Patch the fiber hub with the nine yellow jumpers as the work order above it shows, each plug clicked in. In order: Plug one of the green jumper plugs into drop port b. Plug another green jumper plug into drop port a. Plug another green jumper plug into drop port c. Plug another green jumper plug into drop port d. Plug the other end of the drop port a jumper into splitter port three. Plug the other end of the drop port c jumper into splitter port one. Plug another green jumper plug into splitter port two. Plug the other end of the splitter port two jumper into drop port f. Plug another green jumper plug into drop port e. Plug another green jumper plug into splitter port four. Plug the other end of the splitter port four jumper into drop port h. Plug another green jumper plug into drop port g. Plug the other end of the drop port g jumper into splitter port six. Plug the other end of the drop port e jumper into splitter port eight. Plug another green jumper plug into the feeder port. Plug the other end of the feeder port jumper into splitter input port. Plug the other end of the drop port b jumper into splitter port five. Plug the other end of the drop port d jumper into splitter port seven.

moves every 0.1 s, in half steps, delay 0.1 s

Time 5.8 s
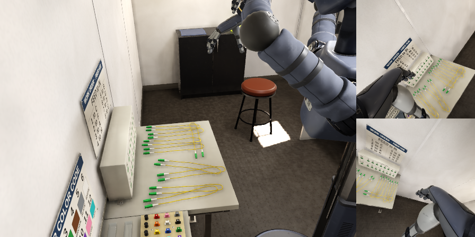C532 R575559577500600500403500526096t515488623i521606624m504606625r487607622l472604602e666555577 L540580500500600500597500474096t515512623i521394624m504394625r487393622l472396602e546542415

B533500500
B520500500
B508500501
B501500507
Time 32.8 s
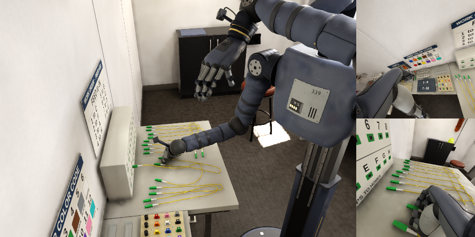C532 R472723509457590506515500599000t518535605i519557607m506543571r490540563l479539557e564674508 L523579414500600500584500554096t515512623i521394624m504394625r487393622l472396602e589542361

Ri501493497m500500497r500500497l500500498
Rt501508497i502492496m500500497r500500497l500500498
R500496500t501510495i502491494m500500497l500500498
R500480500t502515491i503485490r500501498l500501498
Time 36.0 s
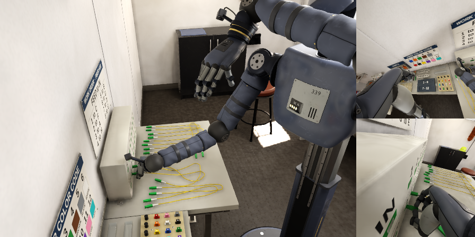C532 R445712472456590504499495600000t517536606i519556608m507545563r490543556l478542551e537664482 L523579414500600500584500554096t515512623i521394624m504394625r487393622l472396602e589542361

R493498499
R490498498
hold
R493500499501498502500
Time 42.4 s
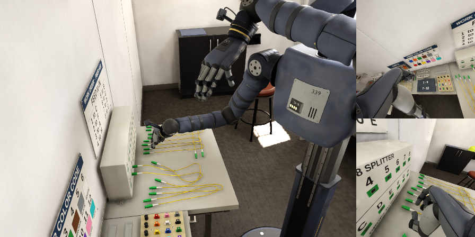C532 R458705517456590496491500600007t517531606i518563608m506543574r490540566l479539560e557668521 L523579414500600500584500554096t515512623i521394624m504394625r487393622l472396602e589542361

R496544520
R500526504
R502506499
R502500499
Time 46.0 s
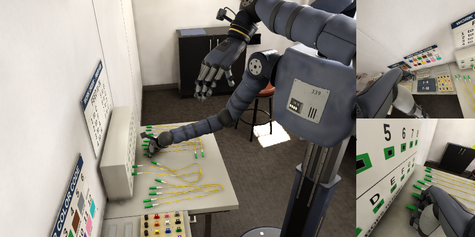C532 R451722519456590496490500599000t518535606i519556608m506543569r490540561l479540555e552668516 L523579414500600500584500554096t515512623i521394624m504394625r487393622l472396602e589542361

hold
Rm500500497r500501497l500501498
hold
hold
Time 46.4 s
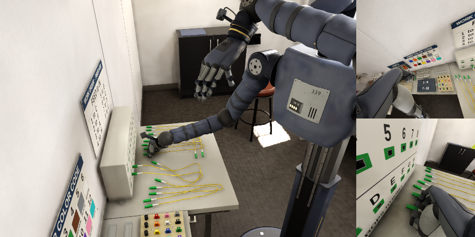C532 R451722519456590496490500599000t518535606i519556608m507544566r490540558l479540553e552668516 L523579414500600500584500554096t515512623i521394624m504394625r487393622l472396602e589542361

R502480499m500501498r500501499l500501498e501496511
R504460498t501512494i502488493l500501499
R505454496t503518490i504483489r499502499
R506454489t502518489
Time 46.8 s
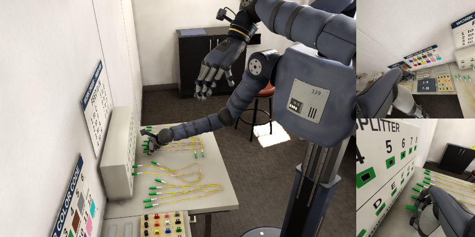C532 R452717519456590496490500599000t518536606i521555608m507544563r490541557l478541551e553668518 L523579414500600500584500554096t515512623i521394624m504394625r487393622l472396602e589542361

R506454475502502499500t502519489i501482488
R510456460t503519489r500501499
R512468439504504500500i504482487l500500499
R512482426505504502500e490508460
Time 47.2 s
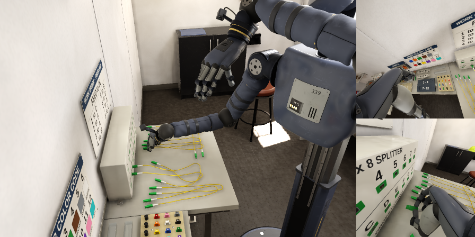C532 R454707512456590497491499600000t517536606i519556609m507545563r490543556l478541551e553668517 L523579415500600500584500554096t515512623i521394624m504394625r487393622l472396602e589542361

R502502428505504502500e482504457
R490520441504504500500
R473524462
R460518481
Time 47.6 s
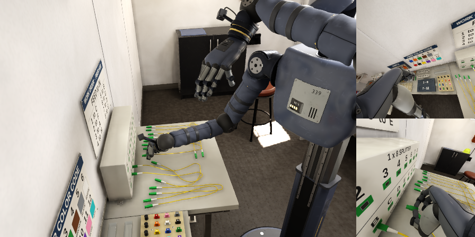C532 R453709498456590502494495600000t517536606i519556609m507545563r490543556l478541551e549669507 L523579414500600500584500554096t515512623i521394624m504394625r487393622l472396602e589542361

R461514492
R470512496
R484506499
R496500500
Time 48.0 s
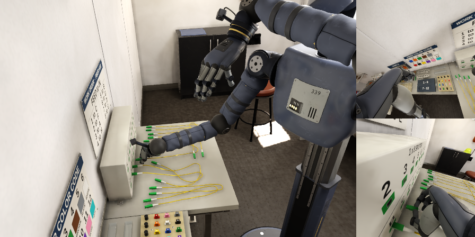C532 R445712496456590502494495600000t517536606i519556609m507545563r490543556l478541551e543667502 L523579414500600500584500554096t515512623i521394624m504394625r487393622l472396602e589542361

hold
hold
hold
R496500502
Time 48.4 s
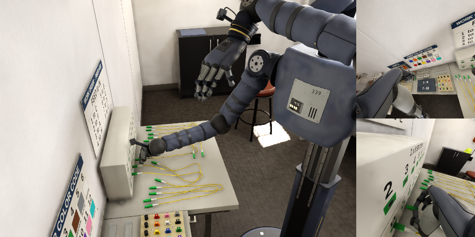C532 R445712496456590502494495600000t517536606i519556609m507545563r490543556l478541551e542667501 L523579414500600500584500554096t515512623i521394624m504394625r487393622l472396602e589542361

R493500503
R492500502
R496500500
R496498500
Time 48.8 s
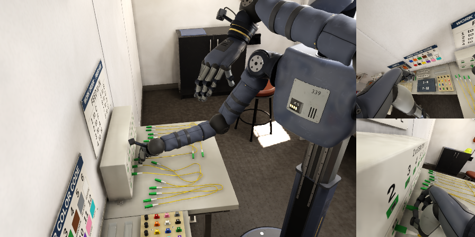C532 R444712496456590502494495600000t517536606i519556609m507545563r490543556l478541551e541666501 L523579414500600500584500554096t515512623i521394624m504394625r487393622l472396602e589542361

R493498499
R493500499
R493500499
R492500497
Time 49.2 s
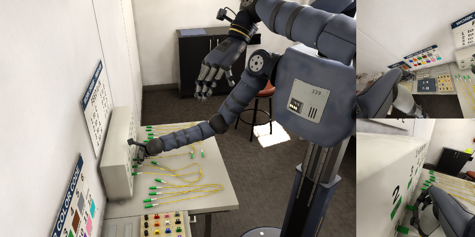C532 R442712496456590502494495600000t517536606i519556609m507545563r490543556l478541551e540666500 L523579414500600500584500554096t515512623i521394624m504394625r487393622l472396602e589542361

R489498496
Ri504481486
hold
hold
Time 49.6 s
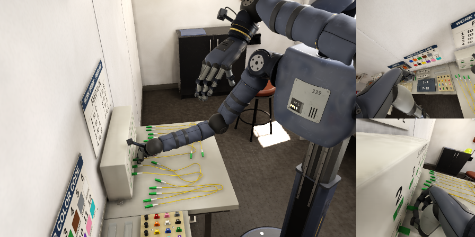C532 R442712496456590502494495600000t516536606i519556609m507545563r490543556l478541551e539665500 L523579415500600500584500554096t515512623i521394624m504394625r487393622l472396602e589542361

R492498497t505516491i504483487m500501499
R489496496t504515492i503484488
R489498494t504514493i503485489
R489500496t503510495i502489493
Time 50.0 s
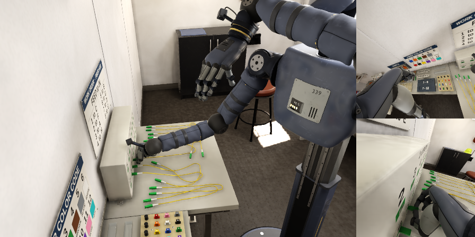C532 R441711496456590502495495600000t516536606i519556609m507545562r490543556l478541551e539665499 L523579415500600500584500554096t515512623i521394624m504394625r487393622l472396602e589542361

R497502499t501504499i500496498
R504502500t500499500i500501500
R505502502t500498500i500502500
R505502502499500498500t500496500i500504500
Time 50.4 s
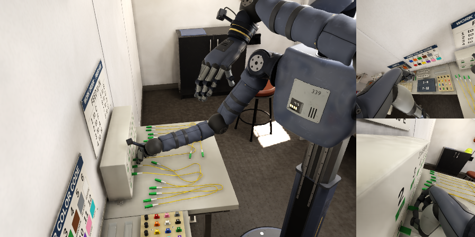C532 R441712496456590502494495600001t516535606i518557609m507545562r490543556l478541551e539665500 L523579414500600500584500554096t515512623i521394624m504394625r487393622l472396602e589542361

R509502500497498499500t500496500
R513504500496496500500t500498500i499503500m500499501
R515506500494496501500t501501500i500502499m500499505r500499502l500499501
R515508500493496499500t501501500m500499506r500498506l501498505
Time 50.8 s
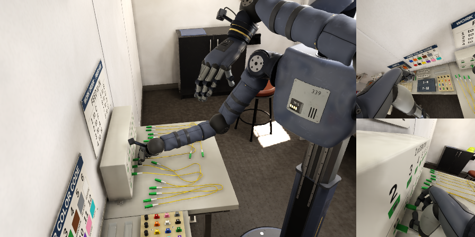C532 R443712496456590499492498600006t516532606i518560609m507545563r490543556l478541551e541666501 L523579414500600500584500554096t515512623i521394624m504394625r487393622l472396602e589542361

R511504499t501501500m500500506r500498504l501499504
Rm500500506r500498507l501499506
Rm500500505r500499505
Rt500504500i500496500m500499505r500499505l500499504
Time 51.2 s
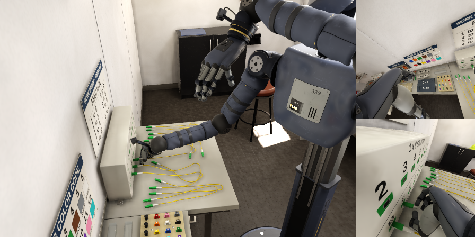C532 R445713496457590496491500600005t517533606i518561608m507544571r490540563l479540556e544667503 L523579414500600500584500554096t515512623i521394624m504394625r487393622l472396602e589542361

Rt500505500i500495500
Ri500495500r500500501
R500500500i500495500
Ri501495500
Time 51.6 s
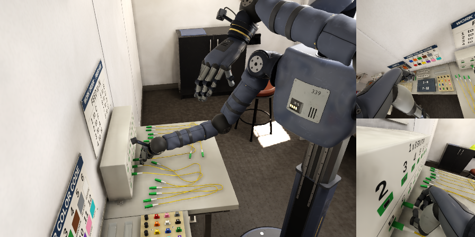C532 R445713496457590496491500600000t517537606i518557608m507543574r490540566l478539559e544667503 L523579414500600500584500554096t515512623i521394624m504394625r487393622l472396602e589542361

Rt500496500i500499500
Rt501501498i501496497m500500499r500500499
Rt501507495i501493494m500500497r500500497l501501498
Rt501510494i502490493
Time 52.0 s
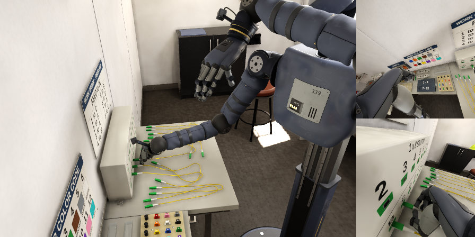C532 R445713496457590496491500600000t517536606i519554608m507543574r490540565l478539559e544667503 L523579414500600500584500554096t515512623i521394624m504394625r487393622l472396602e589542361

R497500499t501511495i502490495m500500497r500500497l501501497
R493498499m500500497r500500497
R490498498i501491495m500500497l500500498
R485498496i502490494m500500497r500500497l500500498
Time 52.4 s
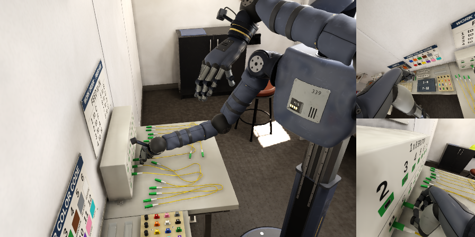C532 R445713496457590496491500600000t517538605i519553607m507543570r490540562l479540556e543667502 L523579415500600500584500554096t515512623i521394624m504394625r487393622l472396602e589542361

R482498495m500500497l500500498
R480498494m500500497r500501497l500501498
R477498493
R474498492m500500497r500501498l500501498
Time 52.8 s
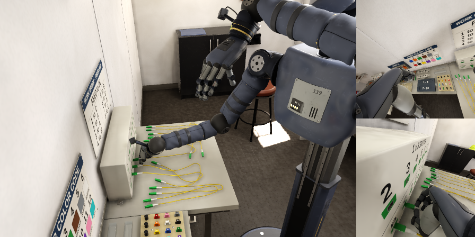C532 R444713496457590496492500600000t515538604i519553607m507544566r490540559l479540553e542666502 L524579415500600500584500554096t515512623i521394624m504394625r487393622l472396602e589542361

R479498492
Rm500501498r500501498l500501498
hold
hold
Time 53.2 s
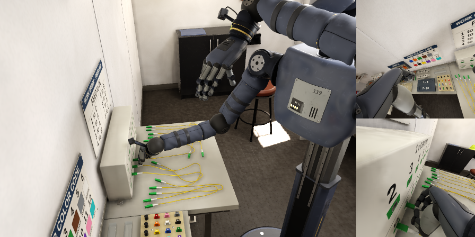C532 R443713496457590496492500600000t515538605i519553607m507544564r490541557l478542551e541666501 L524579415500600500584500554096t515512623i521394624m504394625r487393622l472396602e589542361

R493498499m500501499r499502499
R501498502t503507497i502492496r499501500
R503498501t501502499i501497499r500500501
R502498499t499499500i499501500m500499501r501499500
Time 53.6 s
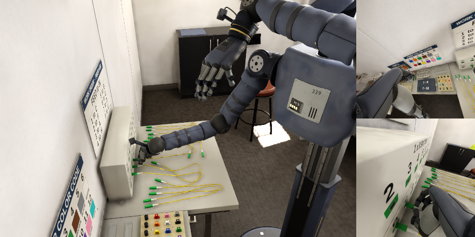C532 R443713496456590496491500600000t517538605i521553607m507545563r490543556l478542551e542667501 L523579414500600500584500554096t515512623i521394624m504394625r487393622l472396602e589542361

R502496499t499498500i498502500
R504490498t499497499i499503499
R513476500t499496500i499503499e508502516
R523462502t501495501i499507499m500499505r499499502l500498504
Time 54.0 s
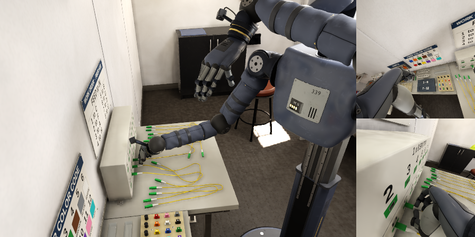C532 R444712496456590496491500600000t516535604i519557607m507544564r491542556l478542551e542667502 L523579414500600500584500554096t515512623i521394624m504394625r487393622l472396602e589542361

R540462506i499506500m500500506r499499506l500499503
R556466507500498500500t502498501m500500506l501498506
R573470510493492499500i500501501m499500506l501500503
R582470519483482497500r500500502l500500503
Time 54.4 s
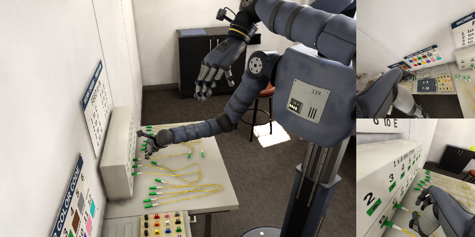C532 R454704497457590494489501599007t517531606i518563607m507544570r490541561l478540556e549669507 L523579414500600500584500554096t515512623i521394624m504394625r487393622l472396602e589542361

R578472530470468492500m500500502r500500502l500500502e583498589
R567476535457454487500m500500502r500500502e578482602
R560478534454446482500r500500502e567470597
R555478534458444480500r500500502l500500501
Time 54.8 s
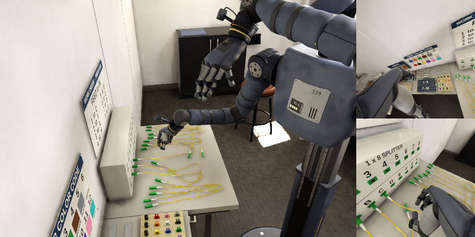C532 R472698502470587461464527589007t517531606i518563608m506543573r490541564l478540558e567669525 L523579414500600500584500554096t515512623i521394624m504394625r487393622l472396602e589542361

R560484534467440480500
R564490534476434482500r500500502
R570498532490432493500
R571508529504432509500l501499501
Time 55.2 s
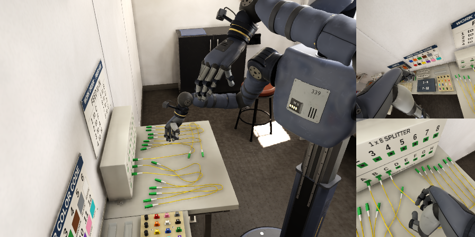C532 R487695509506578438434550556007t517531606i518563608m506543574r490541566l478540559e577660543 L523579414500600500584500554096t515512623i521394624m504394625r487393622l472396602e589542361

R569518525511438524500
R565522521513446533500
R561526518511450539500
R557528518509452542500
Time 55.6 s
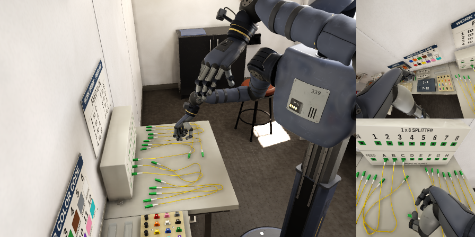C532 R502699514516585450408531523007t517531606i518563608m506543574r490541566l479539560e593652550 L523579415500600500584500554096t515512623i521394624m504394625r487393622l472396602e589542361

R553536519504456542500
R547542520502460537500
R531548514500474524500
R512546508501490511500
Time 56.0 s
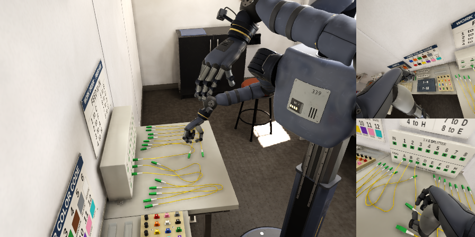C532 R512707519506590456400503493007t517531606i518563608m506543574r490541566l479539560e610645551 L523579414500600500584500554096t515512623i521394624m504394625r487393622l472396602e589542361

R502528499
hold
hold
R502500499
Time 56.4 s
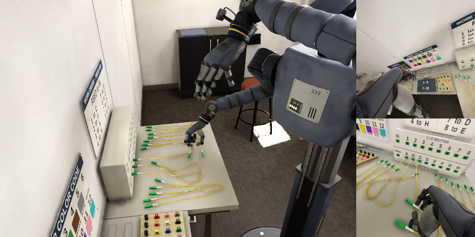C532 R513712519504590456400500491007t517531606i518563608m506543574r490541566l479539560e611646549 L523579414500600500584500554096t515512623i521394624m504394625r487393622l472396602e589542361

R498500501
R481496502
R466492503500498500500
R461498502
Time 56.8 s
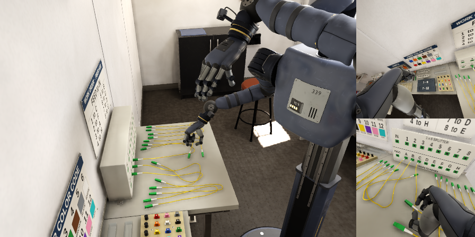C532 R511712519504590456400500491007t517531606i518563608m506543574r490541566l479539560e609646550 L523579414500600500584500554096t515512623i521394624m504394625r487393622l472396602e589542361

R468506502
R483506501
hold
hold
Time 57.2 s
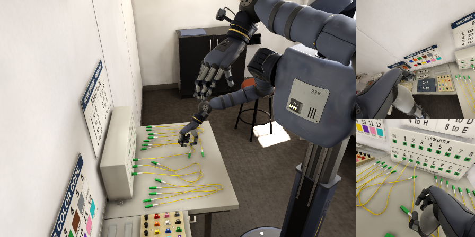C532 R505713520505590456400500490007t517531606i518563608m506543574r490541566l479539560e603648551 L523579414500600500584500554096t515512623i521394624m504394625r487393622l472396602e589542361

hold
R499510489503502501500
R501520479505504502500t500499500i499501500
R502522475505506502500
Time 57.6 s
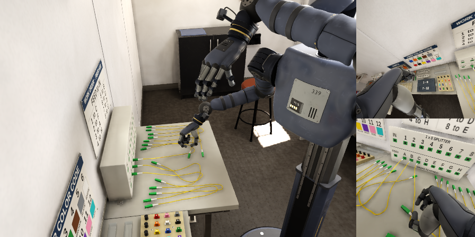C532 R505714518504591458400500491007t517531606i518563608m506543574r490541566l479539560e603649550 L523579415500600500584500554096t515512623i521394624m504394625r487393622l472396602e589542361

R502522477504506500500i500501500
R501522484
R501524488503502501500
R501524493
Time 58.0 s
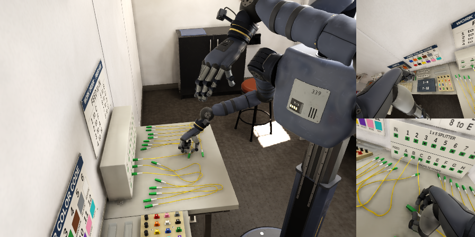C532 R505719514502592460400500494008t517530606i518564608m506543574r490541566l479539560e604653546 L523579414500600500584500554096t515512623i521394624m504394625r487393622l472396602e589542361

R501520497
hold
R500502500
hold
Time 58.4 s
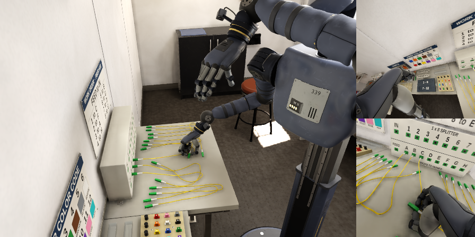C532 R505723513502592461400500495008t517530606i518564608m506543574r490541566l479539560e604654544 L523579414500600500584500554096t515512623i521394624m504394625r487393622l472396602e589542361

Rt500505500i500495500
hold
Ri500495500
Ri500495500
Ri501495500
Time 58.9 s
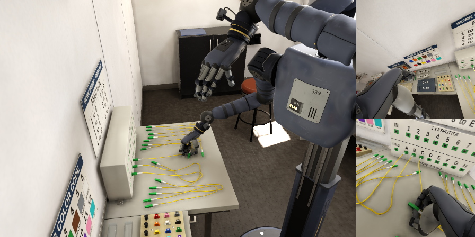C532 R505723513502592461400500495001t517535606i518560608m506543574r490541566l479539560e604654544 L523579414500600500584500554096t515512623i521394624m504394625r487393622l472396602e589542361

Rt500497500i500499499
Rt501500499i501498498m500500499r500500499l500500499
Rt501504497i501496496m500500497r500500497l500500497
Rt501508497i501492496l501500497
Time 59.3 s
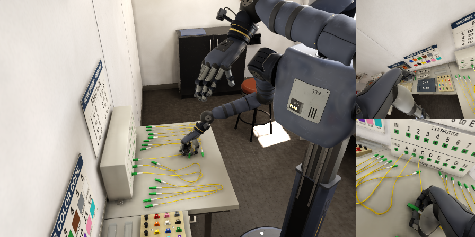C532 R505723513502592461400500495001t518534606i519557607m506543574r490540566l479539559e604654544 L523579414500600500584500554096t515512623i521394624m504394625r487393622l472396602e589542361

Ri501493497m500500497r500500497
Rm500500497r500500497l501501497
Ri501493497m500500497
Rt501507497m500500497r500500497
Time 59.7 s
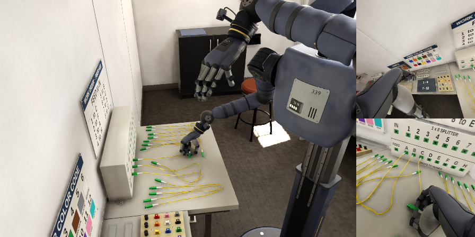C532 R505723513502592461400500495000t518535606i519556607m506543570r490540562l479539556e604654544 L523579414500600500584500554096t515512623i521394624m504394625r487393622l472396602e589542361

Rm500500497r500500497l500500498
hold
R500488500t501512494i502488493m500500497r500501497l500501498
R500466500t502518490i504483489
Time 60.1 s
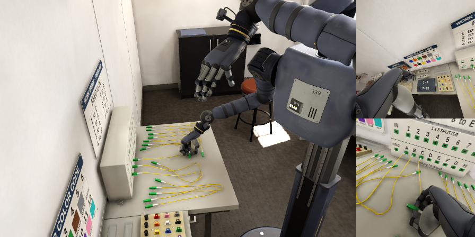C532 R505722513502592461400500495000t518535606i519556608m506543567r490540559l479540553e604654544 L523579414500600500584500554096t515512623i521394624m504394625r487393622l472396602e589542361

R496452500500504500500t502519489i503483488m500501498l500501499
R491448500500510500500t503519489i502482488m500501498r500501498l500501499
R481450498500520500500i503482487
R467458495498532501500m500501499l500501499
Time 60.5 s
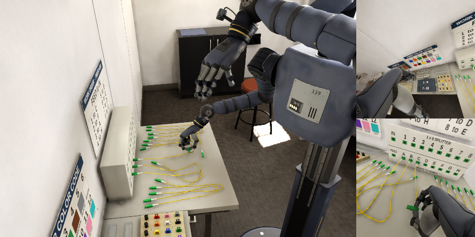C532 R504712514499592461400499501000t516535606i519555608m506544564r490542557l479541552e606653545 L523579415500600500584500554096t515512623i521394624m504394625r487393622l472396602e589542361

R455466494498540501500m500501499r499501499
R448468493500546500500e480552432
R444470493501552502500e469544442
R439472493499556503500e457538450
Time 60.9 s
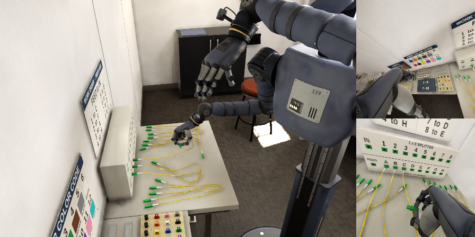C532 R493704512486592463405499532000t516535606i519555608m506545563r490542556l478542551e604662533 L523579414500600500584500554096t515512623i521394624m504394625r487393622l472396602e589542361

R435478493499560503500e442538452
R432488492501564502500e428536450
R430500493501566502500e418530452
R430510493502564504500e408520459
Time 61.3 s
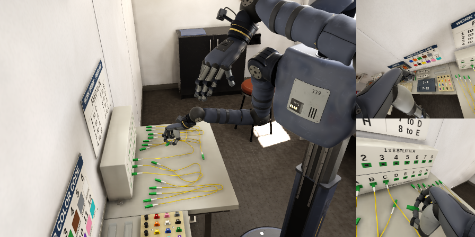C532 R478701511469591472430498572000t516535606i519555608m506545563r490543556l478542551e591671522 L523579415500600500584500554096t515512623i521394624m504394625r487393622l472396602e589542361

R430518493503562503500e406516449
R434522491503560501500e404508441
R436526490501554502500e406500444
R438526494501546502500e409492443
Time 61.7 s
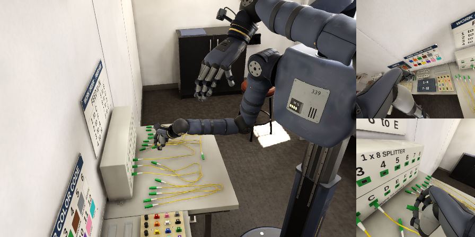C532 R463705510459591490470496595000t516535606i519555609m506545563r490543556l478542551e571674510 L523579414500600500584500554096t515512623i521394624m504394625r487393622l472396602e589542361

R440522495503534501500e418488448
R443518491503518501500
R449516495500508500500
R457514498
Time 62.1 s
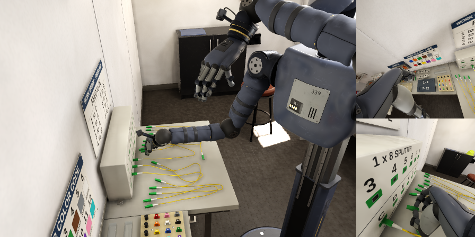C532 R449710509457590501491495599000t516535606i519555609m506545563r490543556l478542551e553672500 L523579414500600500584500554096t515512623i521394624m504394625r487393622l472396602e589542361

R471510498
hold
hold
R502498499
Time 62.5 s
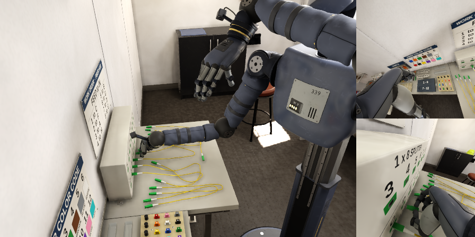C532 R444712508457590501492495600000t516535606i519555609m506545563r490543556l478542551e546669497 L523579414500600500584500554096t515512623i521394624m504394625r487393622l472396602e589542361

hold
hold
Rt506519488i504482486r500501500
hold
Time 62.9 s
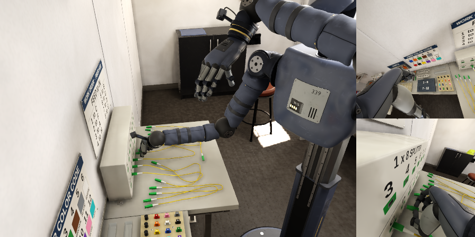C532 R444711508457590501492495600000t516535606i519555608m506545563r490543556l478542551e547669497 L523579414500600500584500554096t515512623i521394624m504394625r487393622l472396602e589542361

hold
hold
hold
R500500500500502500500
